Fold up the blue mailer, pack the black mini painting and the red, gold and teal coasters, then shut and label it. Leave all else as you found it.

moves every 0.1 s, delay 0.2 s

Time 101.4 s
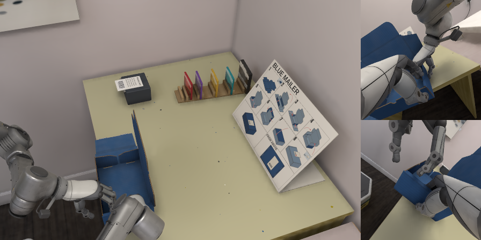C545 R460763400493598516463482591003t517543633i525564635m506562633r489561630e428695301 L438745395526596494408523467049t513482634i525416635m506416635r489415631e353733456

Rt495525489
Rt495525489
Rt495525489 L499500502500501500500
Rt495525489 L498502503500502500500e502498508
Rt495525489 L498504505500503500500
Rt495525489 L497507506500503500500
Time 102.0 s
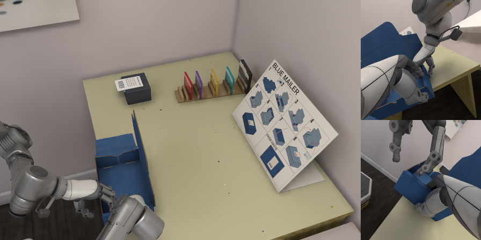C545 R460763400493598516463482591003t517543633i525564635m506562633r489561630e428695301 L438745396526596494408522468049t513482634i525416635m506416635r489415631e353733458

Rt495525489 L497510506500503500500
Rt495525489 L498511503
Rt495525489 L499511502
Rt495525489 L499515501
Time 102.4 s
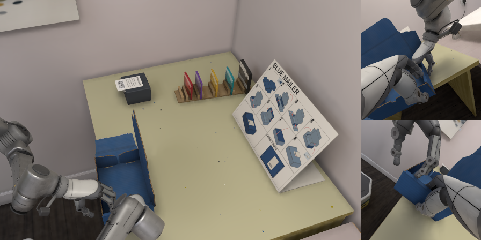C545 R460763400493598516463483591003t517543633i525564635m506562633r489561630e428695301 L438748398526596493407523472049t513482634i525416635m506416635r489415631e351733462

Rt497513495i499492497m500493496r500498499 L499517501
Rt500501500i501500500m500499500r501500500 L500517502
Rt500499500i500501500m500501500r500501500 L500517502
Rr500501500 L501517502i499503501
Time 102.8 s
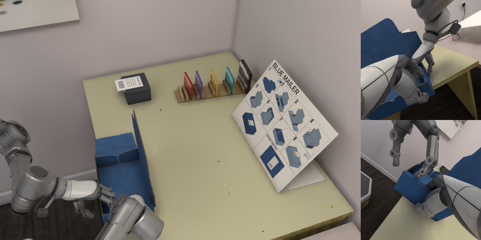C545 R460763400493598516463483591005t517542633i525564635m506562633r489561630e428695302 L437749398529595493408526472050t513482634i525415634m506416635r489415631e350734462

Rt500500499i499501499m500501499r499501500 L501515501i499503502
Rt500500499i500501500r500502500
R500496501499500500500t500498500i500503500m500503500r500503500 L501511501
R500490501498501499500t498491500i500506500m500508501r500508501 L500507501i500503501
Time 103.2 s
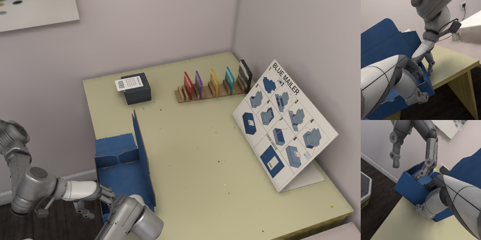C545 R460763400493598516463482591009t517540633i525566635m506564633r489563630e428695302 L437749398530595493408527472050t513482634i525415635m506416635r489415631e349734462

R499480502495502498500t497485501i500510500m500512502r500511501 L500499502i500503501e507497500
R498470503493503497500t497484501i500512500m501514502r500512501 L500489502
R497465505491504497500t499496501i500502500m501504501r500503501e513474498 L497480508
R494466505491506497500t500498501i500501501m501503501r500503500 L491476517i500499499
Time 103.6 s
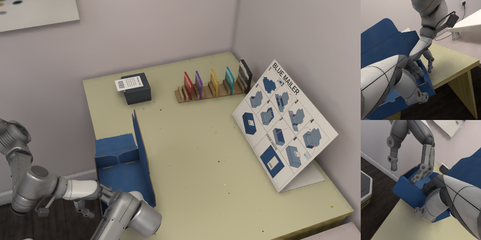C545 R460756401496599510465489593032t515527634i525575635m506575635r489574631e431690300 L438748398527596493407524472048t513482634i525418636m506416635r489415631e351733462

R492472505493509498500t500497500i500503500m500504500r500505500 L486481530
R490482505495513499500t499492500i500508500m500509500r500509500 L482487541i500498499e483498534
R490490505497517500500t498490500i500511500m500511500r500511500 L480492549e477496542
R489494505498519500500t498489500i499511500m500511500r500511500 L479494552e472495544
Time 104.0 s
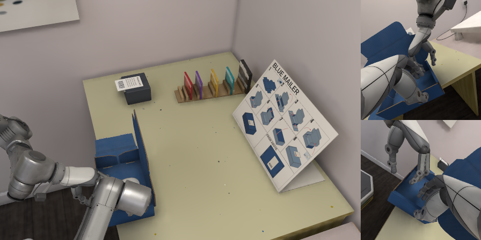C545 R458745402499600500477500597042t514522634i525580635m507581635r489580631e433683298 L433740409526596493407523472049t513482634i525417635m506416635r489415631e348733471

R488496505498520500500t498489500i499511500m500511500r500511500 L479494553e469493543
R487498505498520500500t498489500i500511500m500511500r500511500 L478494551e467489543
R487498505499520501500t499491499i500509500m500509500r500509500 L480494549501501498500t499504500i500496500m500496500r500497500e465486543
R487497505499520501500t499494500i500505500m500505500 L483496545502503496500t499506500i500494500m500494500r500494500e462483542
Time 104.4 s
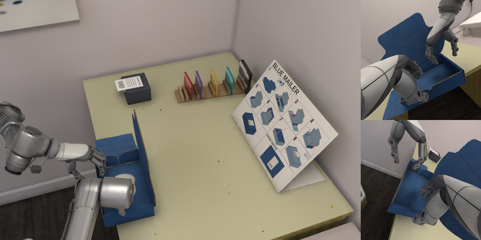C545 R454743404498600497505503600069t512509634i525594635m507595635r489593631e430687296 L425738431525596493407523472049t513482634i525416635m506416635r489415631e335730489

R488497505498520500500m500501500 L486498540503506492500e459481539
R488497505498520500500m500499500 L489499535505508488500e456479536
R488498504498520500500 L492500531506509485500e455478531
R487497504498520500500 L493501529506510484500e455477525
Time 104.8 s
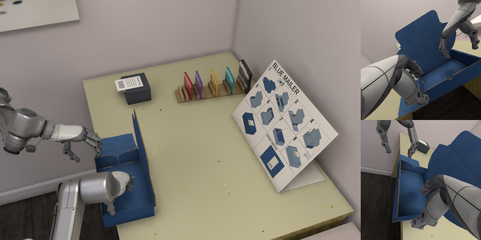C545 R449742406497600496530505595080t511503634i525598635m507600635r489599631e427693297 L420737447533594494407531478060t512487634i525411635m506411635r489410631e322724502

R488498504498520500500 L493501528506511484500e455479518
R488498504498520501500 L493501528506511484500
R488498504498519501500 L494501524506510486500
R487498504498519500500 L496502518504507490500
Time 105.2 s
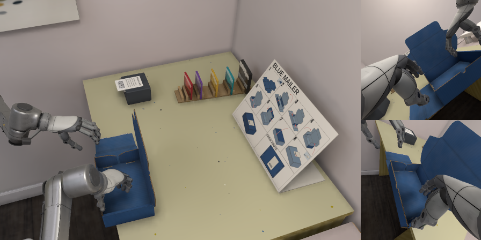C545 R444741408494600494560508580079t511503634i525598635m507599635r489599631e423703303 L418736460555584496416554497061t512488634i525411635m506411635r489410631e299713514

R487501502498516500500 L497502512503505493500
R487504500499512500500
R490504499499507500500
R494502499499503500500
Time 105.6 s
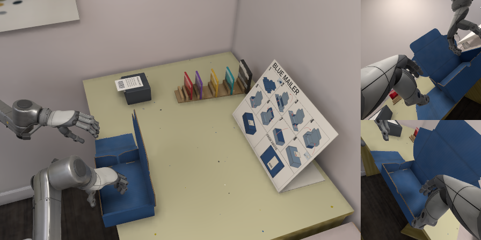C545 R439742409492600494576510564079t511503634i525598635m507599635r489599631e419710309 L417737466563578495423563507061t512488634i525411635m506411635r489410631e290712513

hold
hold
hold
hold
hold
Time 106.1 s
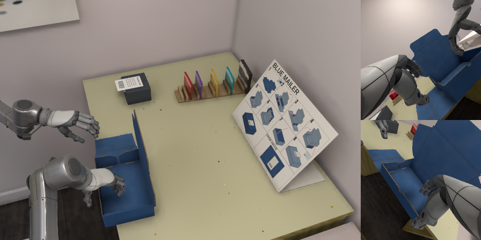C545 R438742409492599494578511561079t511503634i525598635m507599635r489599631e419711310 L417737466563578495423563507061t512488634i525411635m506411635r489410631e290712513

R499499498 L500499498
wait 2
L499499499
hold
R500500499
R500505499
R500512499
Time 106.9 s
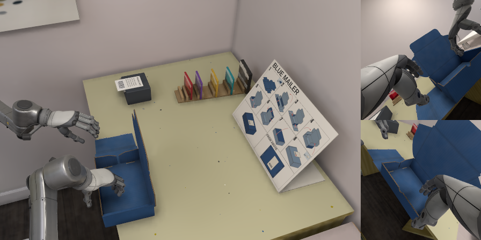C545 R438742409492599494578511562079t511503634i525598635m507599635r489599631e419711310 L417737466563578495423563507061t512488634i525411635m506411635r489410631e290713513

R501521500
R503528500
R506530501
R508528501
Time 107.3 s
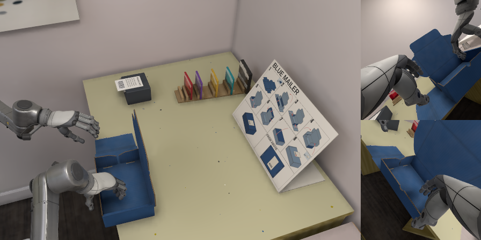C545 R438749409492599493578511562079t511503634i525598635m507599635r489599631e417713309 L417737466563578495423563507061t512488634i525411635m506411635r489410631e290713513

R507524501
R504521499 L499500500
R500517498 L495502501500499500500
R498513497e497501497 L489505503500498500500
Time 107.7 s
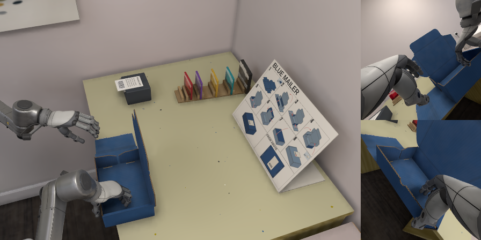C545 R442761409491599493578511562079t511503634i525598635m507599635r489599631e413716309 L417737466563578495423563507061t512488634i525411635m506411635r489410631e290713513

R495510496500498500500e499500495 L481510507500496500500
R494511495499497501500i501501500 L477514511500495500500
R493511495498496502500 L479514511500496500500
R492510495498496503500m500498502 L485510508500497500500
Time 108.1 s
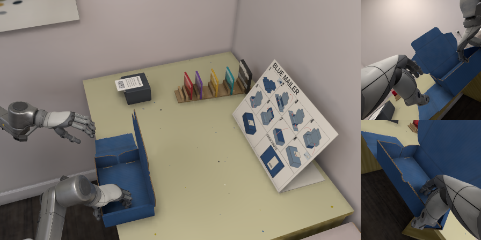C545 R441763409494600495577507563080t511503634i524600635m506600634r489599631e412716308 L412740468563578497422563504061t512488634i525411635m506411635r489410631e284713510

R491510495497496504500i502497501 L492505504
R492509496497497504500i502495501m501495502 L497501500500499500500
R493510496i501495501m503492503
Ri500495501m503491503
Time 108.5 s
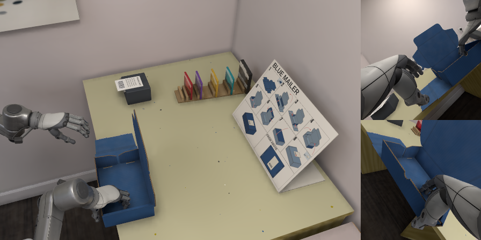C545 R440763408496600496575506566084t511503634i525602635m504605634r489599631e411716305 L407743471563578499422563501061t512488634i525411635m506411635r489410631e275715503

Ri500494501m503489503
Rm504488502
Rm504486502
Ri499497500m504485502
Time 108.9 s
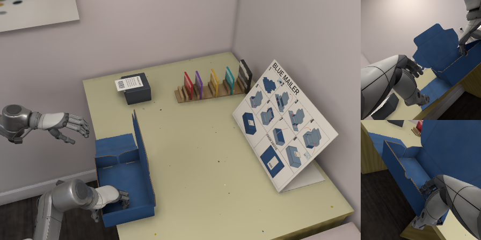C545 R440763408497600496575505566082t511503634i526598636m504605635r489599631e411716305 L406743471563578499422563500061t512488634i525411635m506411635r489410631e275715503

Rm503485502 L500499500e502498503
Rm502486501 Le502498503
Ri500499500m502486501 L500500500
R494510497m502485501
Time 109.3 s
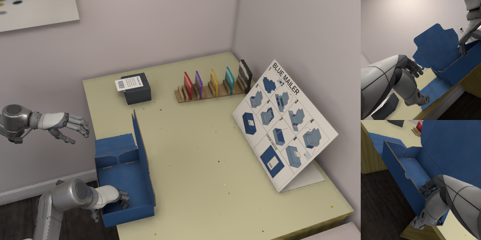C545 R440763408497600496574505567080t511503634i525597636m506602635r489599631e411716305 L407743472563578499422563500061t512488634i525411635m506411635r489410631e275715503

L500499499
R495510497497499505500i500500499
Ri500501500 Le498505492
Le493514478
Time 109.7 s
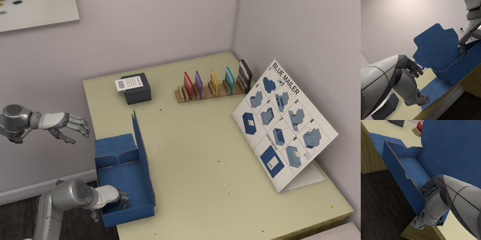C545 R440763408496600496574506567078t511503634i524597636m508597635r489599631e411716305 L407743472563578499422563500061t512488634i525411635m506411635r489410631e275715504

Ri501502500m500491501 Le490519467
Le492520465
Ri501502500m500493502 Le493518466
Ri501502500 Le495516468
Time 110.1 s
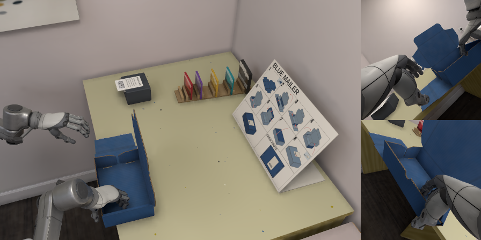C545 R440763408496600496574506567077t511503634i525597635m508596635r489599631e411716305 L407743472563578499422563501061t512488634i525411635m506411635r489410631e271721492

Rm500494502 Le497515468
Le498514468
Rm499495502 Le500513468
Ri500501500 Le501512467
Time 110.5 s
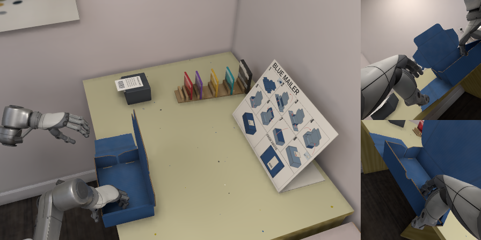C545 R440763408496600496574506567078t511503634i525599635m507596635r489599631e411716305 L407743472563578499422563500061t512488634i525411635m506411635r489410631e270727480

Rm499496502 Le502510473
Ri499500500
Rm500497502
Ri500499500m500497502
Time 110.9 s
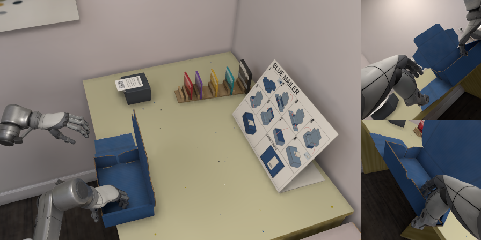C545 R439763408496600496573506568079t511503634i525600635m506596635r489599631e411716305 L407743471563578499422563500061t512488634i525411635m506411635r489410631e270731469

Ri500499500m500498502
Rt500499499i500498500m500497501r500498500 L500500500
Rt500503499i500497500m500499500 L503506501500501498500
R499510497497501504500t500506500i500495500m500497500 L507514503500502496500
R501510499497503504500t501518500i499488500m500494500 L513526505500503494500
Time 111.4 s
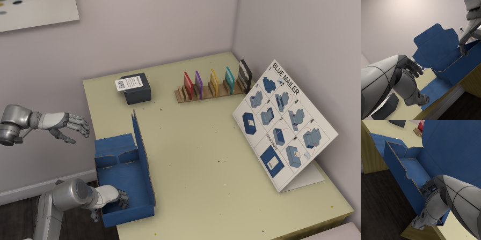C545 R439763408496600496573506568078t511503634i525599635m506597635r489598631e411716305 L407744472564577499423564501061t512488634i525411635m506411635r489410631e270731470

R503510500497504504500t500500501i500496500m500500501 L518536508500504492500
R503510499497504503500t499496500i500498501 L519539508500504492500
R504509499496504503500m500504502 L518536507500504494500
R504509499496504503500i499502501m499506502 L516527505500502497500
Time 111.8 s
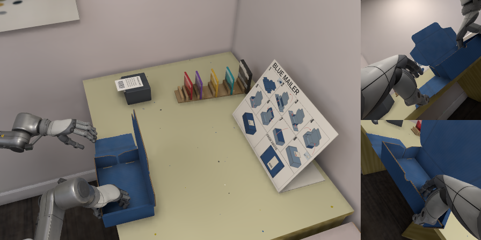C545 R440763409494600497576506565067t512509635i526594635m507592634r489597631e411717307 L414757475571570495430571505061t512488634i525411635m506411635r489410631e276733471

R504510498i498504501m499506502 L516516505
R503510497497502502500i498506501m499508502 L514505503
Ri497508501m500509502 L512496502
Ri497510500m500510501 L507489501
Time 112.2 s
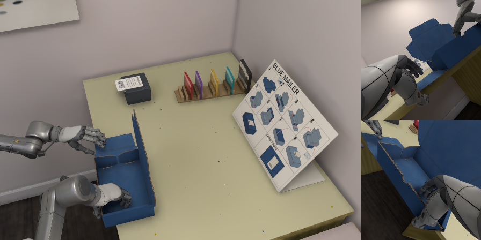C545 R441763410494600496577507563069t511506634i526590635m506591635r489597631e412717308 L420765476573568494432573506061t512488634i525411635m506411635r489410631e282735473

Ri497512500m500511501 L504485500
Ri497511499m500510501 L502482501
Ri498511499 L503479502
Ri498511499m500509501 L505478504
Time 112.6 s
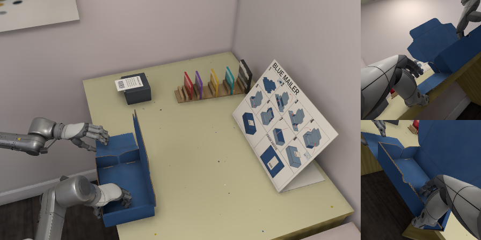C545 R441763410494600497578506563072t511506634i525593636m506595635r489597631e411717308 L422759477573568494432573506062t512489634i525411635m506411635r489410631e284735475

L507477506
L507474505
L507471501t500497500
Ri501502500m500505502 L507470493
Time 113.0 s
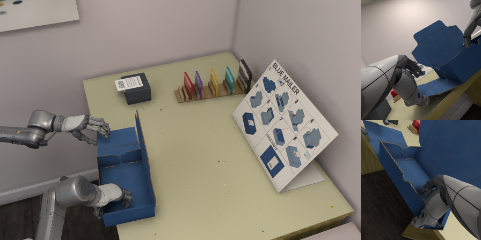C545 R442763410495600496578506562077t511506634i523600635m507598635r489597631e411717308 L424751479573568494432573506063t512490634i525411635m506411635r489410631e285734478

L508470485
Ri501501500m500504502 L509474476499500500500
Ri502500499 L511480470498500501500
Rm499504503 L513485467497500501500
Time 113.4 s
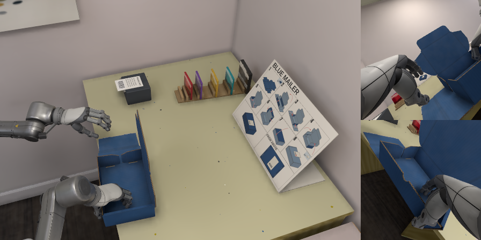C545 R442763410495600496578506562077t511505634i523600635m507598635r489597631e411717308 L428738474573568494432573505061t512487634i525411635m506411635r489410631e289735479

Ri502499500m499503503 L515489466495500502500
Ri500498501 L515493467492501503500t500501500
Ri500497501 L515495470489501503500
Ri499497500 L512498476489500503500
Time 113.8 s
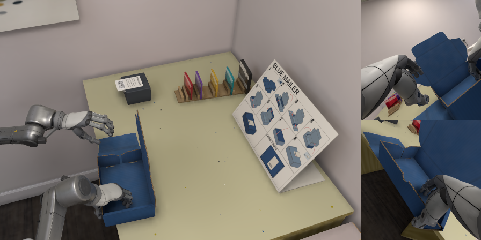C545 R442763410496600496578506562077t511505634i525599635m507597635r489597631e412717308 L434733460571570489430571500061t512487634i525411635m506411635r489410631e297739469

Ri499496500 L508500484491500502500
L504500491
Ri500498500m499503503
hold
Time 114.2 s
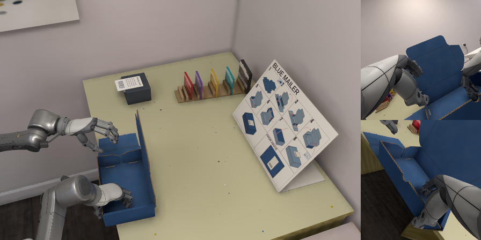C545 R442763410496600496578506562075t511505634i524596635m507597635r489597631e412717308 L437733452568570480427568492061t512488634i525411635m506411635r489410631e302741463

hold
hold
Ri500501500
L500501500
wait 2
Rm499502502 L500500500
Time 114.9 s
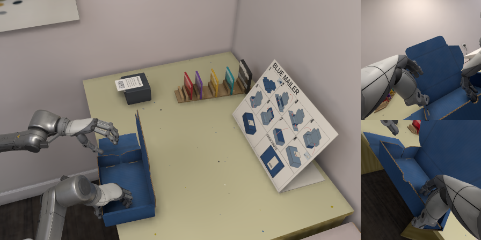C545 R442763410496600496578506562075t511505634i525596635m507597635r489597631e412717308 L437733452568570480427568492061t512488634i525411635m506411635r489410631e302741463

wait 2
R498508496 L495503497502501501500
R498505496 L489506494505501503500
R498499496 L480511490509502505500
R498494497m498500503 L473516487513503506500
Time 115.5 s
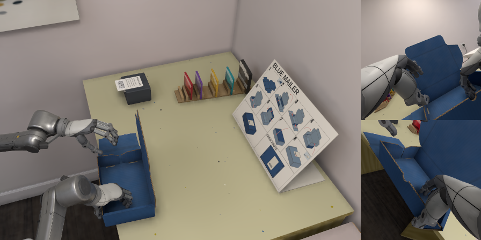C545 R442763410495600496578506562075t511505634i525596635m507598635r489597631e412717308 L436734451567571481427568494061t512488634i525411635m506411635r489410631e301741464

R497492497m498499502 L474520488513503509500
R495491498m499498500 L481521491510502513500
R495494499m501498498 L490522495506502514500
R496497500 L497524498503501513500
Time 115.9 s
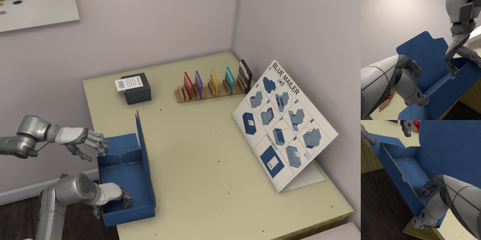C545 R441760409492600494578510562075t511505634i525596635m505598638r489597631e413716308 L425743447556582492418557508061t512488634i525411635m506411635r489410631e294740465

R497499500m501499498 L500525500502501510500
L499525500501500506500
L495520499
L491515498
